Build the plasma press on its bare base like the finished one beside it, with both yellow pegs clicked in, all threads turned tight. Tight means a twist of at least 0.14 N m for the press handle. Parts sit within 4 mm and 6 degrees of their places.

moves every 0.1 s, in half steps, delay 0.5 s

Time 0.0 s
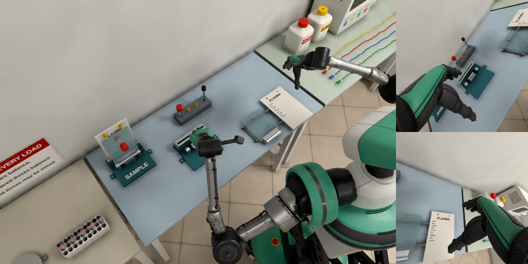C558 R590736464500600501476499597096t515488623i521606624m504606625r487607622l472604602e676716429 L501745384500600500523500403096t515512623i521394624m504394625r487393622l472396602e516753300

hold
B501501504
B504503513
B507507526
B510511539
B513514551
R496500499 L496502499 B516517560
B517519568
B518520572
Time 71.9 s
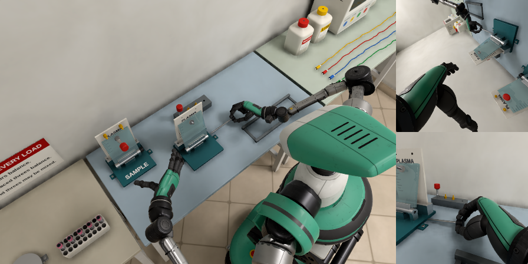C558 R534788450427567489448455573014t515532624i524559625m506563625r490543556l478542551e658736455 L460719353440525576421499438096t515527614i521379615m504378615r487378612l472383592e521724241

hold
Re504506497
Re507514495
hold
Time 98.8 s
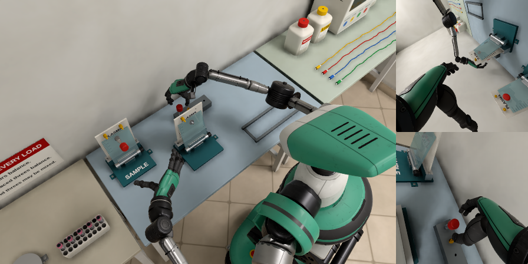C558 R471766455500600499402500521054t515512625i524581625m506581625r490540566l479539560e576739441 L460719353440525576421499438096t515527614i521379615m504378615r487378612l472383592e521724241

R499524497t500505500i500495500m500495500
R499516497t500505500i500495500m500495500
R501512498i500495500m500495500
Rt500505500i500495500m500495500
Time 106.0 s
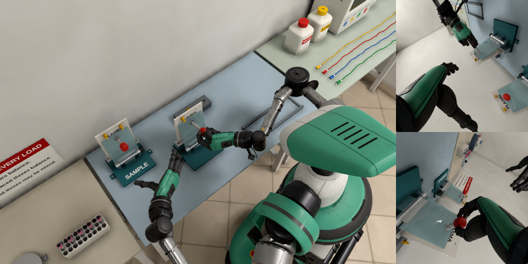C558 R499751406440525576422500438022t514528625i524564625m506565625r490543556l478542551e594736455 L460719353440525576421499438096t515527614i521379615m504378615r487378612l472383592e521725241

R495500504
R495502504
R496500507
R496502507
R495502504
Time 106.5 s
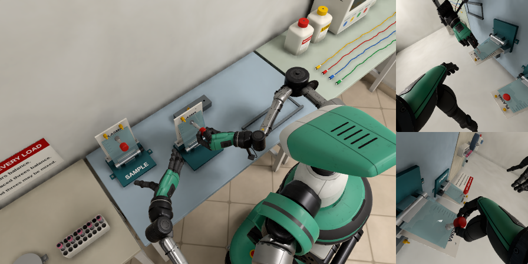C558 R499752407441525576421501439022t514528625i524564625m506565625r490543556l478542551e593736455 L460719353440525576421499438096t515527614i521379615m504378615r487378612l472383592e521725241

R495502504t503519494
R496500507
R496502507
R500500500
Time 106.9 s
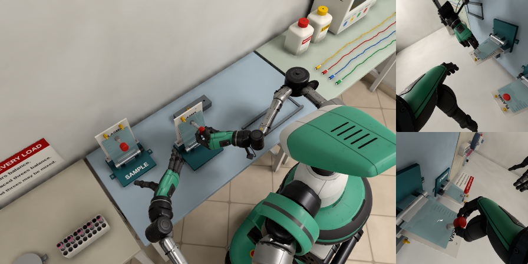C558 R498752408441525577421501439022t514528625i524564625m506565625r490543556l478542551e594736455 L460719353440525576421499438096t515527614i521379615m504378615r487378612l472383592e521725241

hold
hold
hold
hold
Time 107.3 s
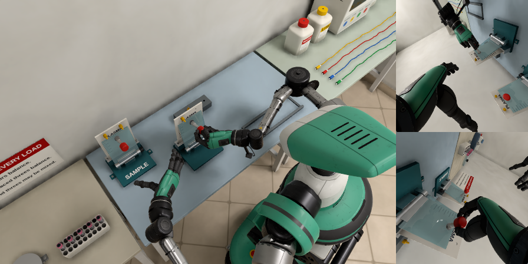C558 R497752409440525576421500438021t514528624i524564625m506565625r490543556l478542551e594736455 L460719353440525576421499438096t515527614i521379615m504378615r487378612l472383592e521725241

hold
R503502504499500502500t504521493i499490497m499489496
R503502504493502510500t504523493i498489497
R503502504472512537500i498489497
R501502503449522564500e507588483
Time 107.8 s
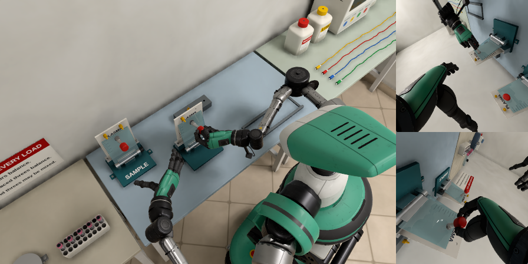C558 R497752409441525577421501439022t514528624i524564625m506565625r490543556l478542551e594736455 L460719353440525576421499438096t515527614i521379615m504378615r487378612l472383592e521725241

R499502502438526576500
R499504502437526582500m500488495e488596453
R499504502437528582500
R497502501437528582500e468578431
R497502501437528582500
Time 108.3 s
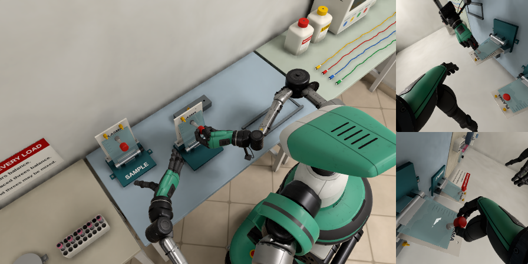C558 R497752409440525576420485442021t515529624i524565625m506565625r490543556l478542551e595741455 L460719353440525576421499438096t515527614i521379615m504378615r487378612l472383592e521725241

R499502502437528582500
R499500502435528581500e470574389
R498500504435528581500
R498502504436528579500e452518405
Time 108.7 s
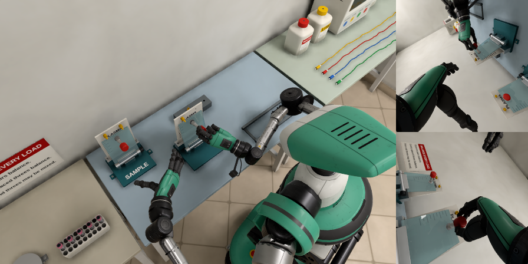C558 R497752409440525576440423478021t515529624i524565625m506565625r490543556l478542551e593761446 L460719353440525576421499438096t515527614i521379615m504378615r487378612l472383592e521725241

R498502504441526575500
R500502504462518548500
hold
hold
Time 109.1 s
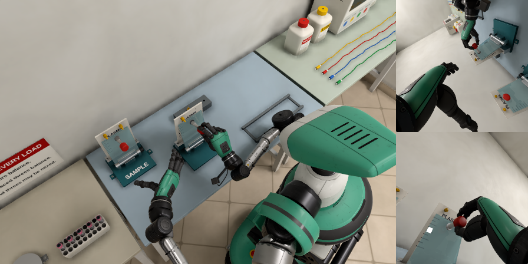C558 R497752409440525576496404529021t515529624i524565625m506565625r490543556l478542551e586777426 L460719353440525576421499438096t515527614i521379615m504378615r487378612l472383592e521725241

hold
R497500501501500498500t501512497i499494498m500494498
R496500498502500496500t499500500i500499500m500499500
R498500499505498496500t500499500i500501500m500501500
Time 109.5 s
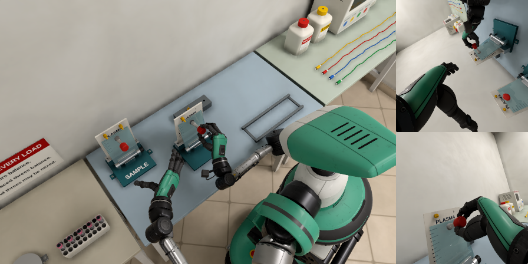C558 R497752409440524576546433558021t516529624i524565625m506565625r490543556l478542551e578779409 L460719353440525576421499438096t515527614i521379615m504378615r487378612l472383592e521725241

R500500500507496490500t500499500i500502500m500502500
R500500500527488465500t500499500i500502500m500502500e513490548
R500500500548480437500t500498500i500502500m500503500e542506562
R501500503559474425500t500495500i500505500m500506500r500499504l500499503e562514566
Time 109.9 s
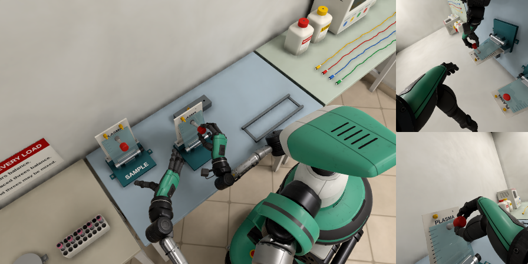C558 R497752409440525576547434559021t516529624i524565625m506565625r490543556l478542551e578779409 L460719353440525576421499438096t515527614i521379615m504378615r487378612l472383592e521725241

R504500502563474422500t499496500i499504500m500505500r500499503
R504500502563474422500m500502500r500498506l501498506
R502500501563472422500r500499504e545460591
R500500500563472422500r500500504l500500503
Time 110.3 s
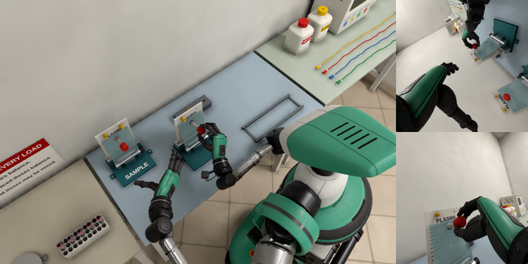C558 R497752408440525576535423553026t516526625i524568626m506567625r490543556l478542551e579779413 L460719353440525576421499438096t515527614i521379615m504378615r487378612l472383592e521725241

R502500501561474421500r500500503l500500502e532436577
R502498501560474423500
R503498499560472423500r500500502e511414562
R502498501561472421500r500500502l501500501
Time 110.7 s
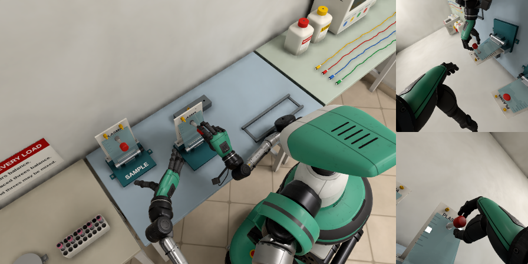C558 R497752409441525577475404513035t515522625i524572626m506573625r490541560l478540555e591778429 L460719353440525576421499438096t515527614i521379615m504378615r487378612l472383592e521724241

R499498502561474421500
R500498500560474421500e473394522
R501500498560474419500
R501500498560474419500
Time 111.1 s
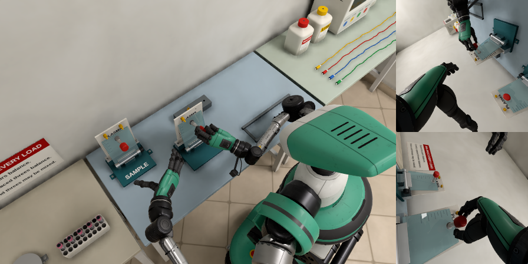C558 R497753409441524577429439465035t515522625i523572626m506572625r490541564l478539559e598765446 L460719353440525576421499438096t515527614i521379615m504378615r487378612l472383592e521724241

R500500500560474421500
R500500500560474421500
R501502498560474421500e438420450
R501500498560474421500
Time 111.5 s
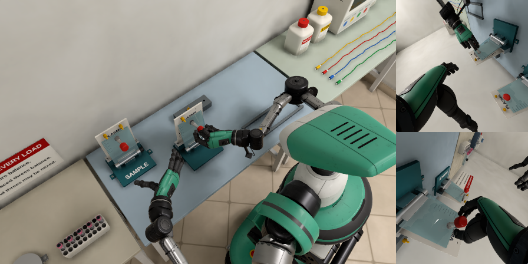C558 R497752409440524577423509437035t515522625i523572626m506572625r490541566l479539559e595744454 L460719353440525576421499438096t515527614i521379615m504378615r487378612l472383592e521725241

R501500498561474421500e440438430
R499500497561474421500
R498500499561476421500
R500502500561476421500e447488420
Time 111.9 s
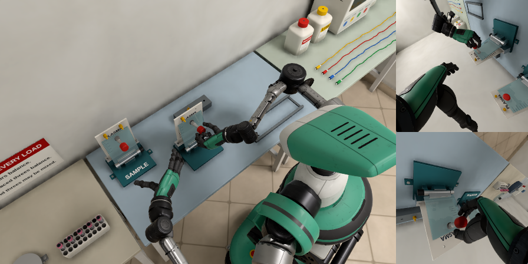C558 R497752410440524577461575446035t515522625i523572626m506572625r490541566l479539559e584724450 L460719353440525576421499438096t515527614i521379615m504378615r487378612l472383592e521725241

R500500500561474421500
R501502498561474421500e464480418
R501500498558476429500e476462413
R501498498535486455500e487470439
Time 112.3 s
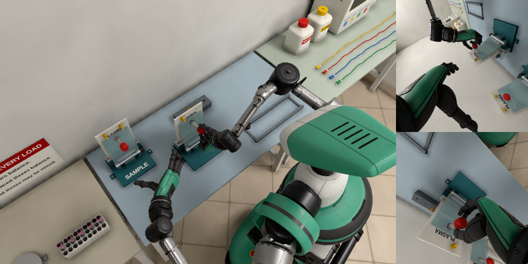C558 R497752409440524576522597487035t515522625i523572626m506572625r490541566l479539559e571710435 L460719353440525576421499438096t515527614i521379615m504378615r487378612l472383592e521724240

R500498500513496484500
hold
hold
R498496499496500503500t500504500i500497500m500497500
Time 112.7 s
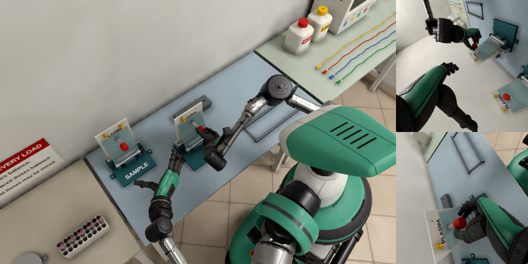C558 R497752409440525576570563535035t515522625i523572626m506572625r490541566l479539559e562707418 L460719353440525576421499438096t515527614i521379615m504378615r487378612l472383592e521725241

R499492497t500506500i500494500m500495500
R499494497495502504500t500506500m500495500
R500498500495502504500t500506500i500494500m501495500
R499500502497502505500t500503500i500494500m501500500
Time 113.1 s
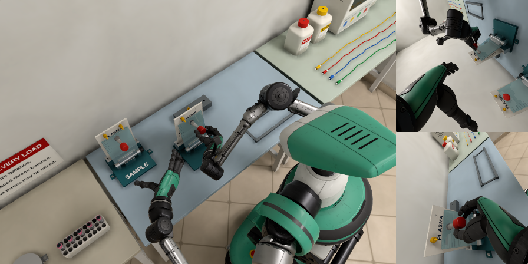C558 R497752409440524577578541548035t515522625i523572626m506572625r490541566l479539559e560703410 L460719353440525576421499438096t515527614i521379615m504378615r487378612l472383592e521725241

R500500500493502510500t501508498i500496499m500496499r500500499l500500499e503506515
R500500500473510535500t502517494i499493497m499492496r500500497l500500497e508532549 Le500500500
R501500503451522563500t502521493i498491497m499490496e518544577
R502500505441526575500t502517495i498492498m500491497r500500497l501500497
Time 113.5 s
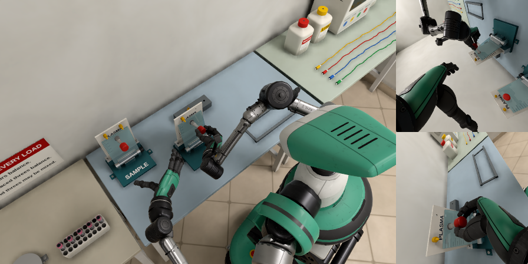C558 R497751409440525576577543546026t515527625i523567626m506568625r490541566l479539559e560702411 L460719353440525576421499438096t515527614i521379615m504378615r487378612l472383592e521725241

R501500503439526579500t502519494i498491497m500491497r500500497e542512579
R502500501437526578500t503521493i499490497m500490497l501501498
R502502501437524578500t503522492m499489496r500500497l500500498
R502502501439524579500l500500498
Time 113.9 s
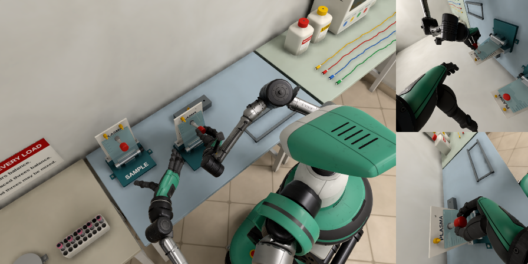C558 R497751408440525576572557539023t515529625i524565626m506567625r490541565l479539558e561705416 L460719353440525576421499438096t515527614i521379615m504378615r487378612l472383592e521724241

R502502501439526579500i498490497r500501497l500500498
R500502500439526579500
R502502501439524579500
R502502501439524579500r500501498l500501499
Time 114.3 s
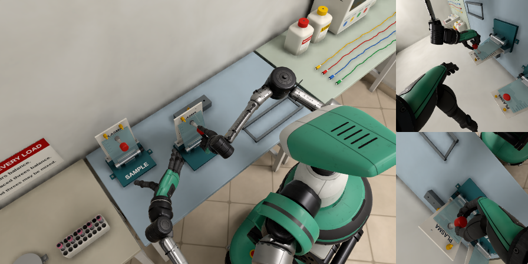C558 R497751409441525577529595491022t514529624i524565625m506567625r490541561l479540555e570711433 L460719353440525576421499438096t515527614i521379615m504378615r487378612l472383592e521725241

R502500501439526579500
R501502498440526577500
R501502498441526578500t504521493r499501499l500501499
R501502498440526579500
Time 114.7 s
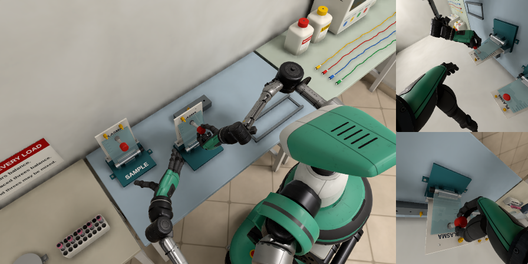C558 R497752409441525577468580449021t515530624i524565625m505567625r490541558l479540553e582722448 L460719353440525576421499438096t515527614i521379615m504378615r487378612l472383592e521725241

R499502497440526579500e519604467
R499500497439526579500
R499500497439528579500e492588442
R499502497440528579500
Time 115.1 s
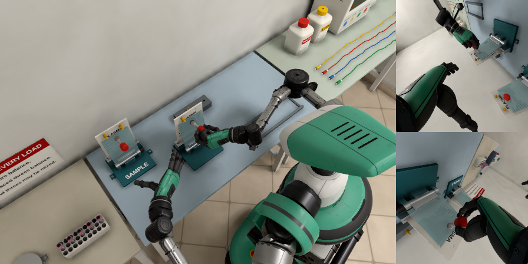C558 R497752409441526576426519436021t515530624i524565625m505567625r490542557l478541552e594740454 L460719353440525576421499438096t515527614i521379615m504378615r487378612l472383592e521725241

R499502497440528579500e470566423
R499500497439528579500
R498500499439528579500e454542411
R498500499439526579500t501521493i498489496
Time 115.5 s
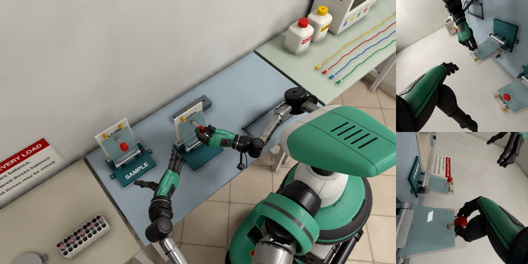C558 R497752409440526576426447459021t516530624i524565625m505567625r490543556l478542551e599763448 L460719353440525576421499438096t515527614i521379615m504378615r487378612l472383592e521725241

R498500499439526579500e446514413
R498500499439526579500e434486432
R498498499442524571500
R500500500463516544500
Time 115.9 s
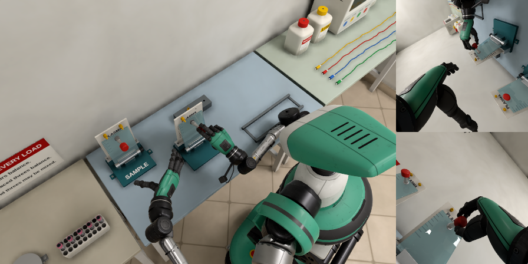C558 R497753409440525576468406506021t516530624i524565625m505566625r490543556l478542551e593778432 L460719353440525576421499438096t515527614i521379615m504378615r487378612l472383592e521725241

hold
hold
hold
hold
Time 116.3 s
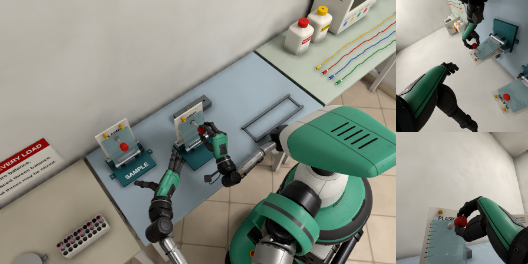C558 R497753409440524576529418549021t515530624i524565625m505567625r490543556l478542551e582780414 L460719353440525576421499438096t515527614i521379615m504378615r487378612l472383592e521725241

R499500502t501510497i499494498m500494498
R499500502502498496500t500499500i500499500m500499500
R499500502505498494500i500501500m500501500
R500500500508496489500t500499500i500502500m500502500e502492522
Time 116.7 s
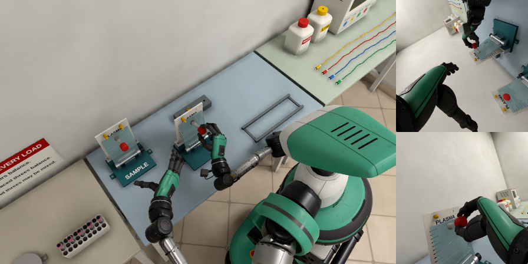C558 R497752408440525576548434558021t515530624i524565625m505567625r490543556l478542551e578780407 L460719353440525576421499438096t515527614i521379615m504378615r487378612l472383592e521725241

R500500500528486463500t500499500i500502500m500502500e511484557
R501500503551478436500t500498500i500502500m500503500e544506568
R503502504560474423500t499494500i500504500m500503500r500499504l500499503e568524560
R504500502563474422500m501502500
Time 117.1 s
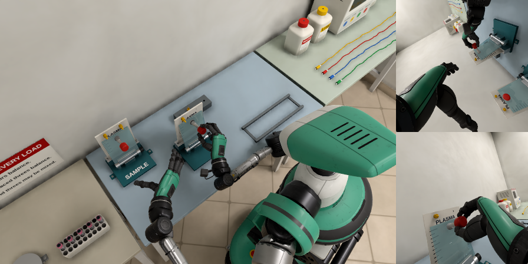C558 R497752408440525576547433558024t516528624i524566625m505567625r490543556l478542551e578780408 L460719353440525576421499438096t515527614i521379615m504378615r487378612l472383592e521725241

R503498499563474422500i499502500r501497504l501498506
R502500501563472422500t500499500r500499505l501499503e547464588
R502500501560472423500r500499505l500500503
R502500501560472423500r500500504l500500502e532438577
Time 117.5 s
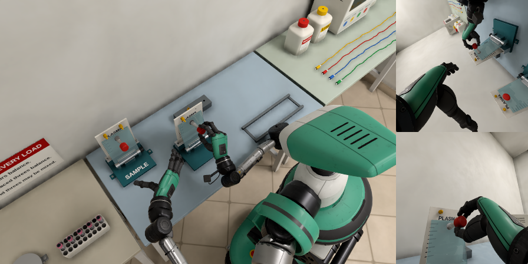C558 R497753409441525576514410541029t516526624i524569625m505570625r490543556l478542551e582779417 L460719353440525576421499438096t515527614i521379615m504378615r487378612l472383592e521725241

R502498501563472422500
R500496500563472422500l501500501e508412563
R500496500561474421500r500500501l501500501
R500498500561474421500e482398538
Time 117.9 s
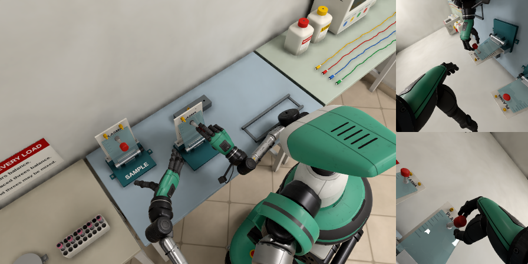C558 R497753409441525577461408500035t515522624i524572625m506572625r490540562l478540556e594777433 L460719353440525576421499438096t515527614i521379615m504378615r487378612l472383592e521725241

R500498500560474421500l500499501
R500498500560474421500
R500498500560474421500
R500498500560474419500
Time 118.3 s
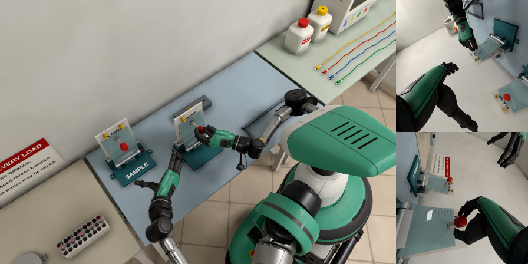C558 R497752409440524577421464450035t515522624i523572625m506572625r490540565l479540558e599762448 L460719353440525576421499438096t515527614i521379615m504378615r487378612l472383592e521725241

R501500498560474419500
R499500497560474421500e437420451
R499498497560474421500e438420441
R501498498561474421500
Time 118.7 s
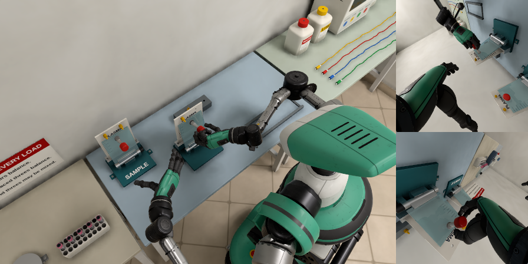C558 R497752410440523577432537436035t515522624i523572625m506572625r490540566l479539560e593740454 L460719353440525576421499438096t515527614i521379615m504378615r487378612l472383592e521725241

R500498500561474421500
R498498499561476421500
R499500497561476421500
R499500497561474421500
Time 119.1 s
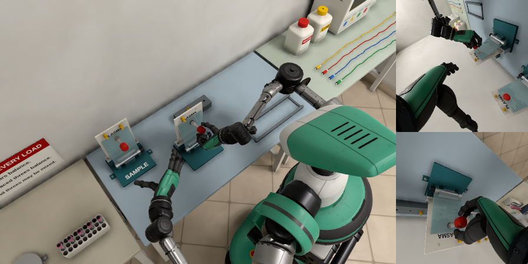C558 R497752409440524576483589459035t515522624i523572625m506572625r490540566l479539560e581721447 L460719353440525576421499438096t515527614i521379615m504378615r487378612l472383592e521725241

R499500497561474421500e465476416
R500500500558476429500e477458411
R500498500535486455500
R502498501511496483500
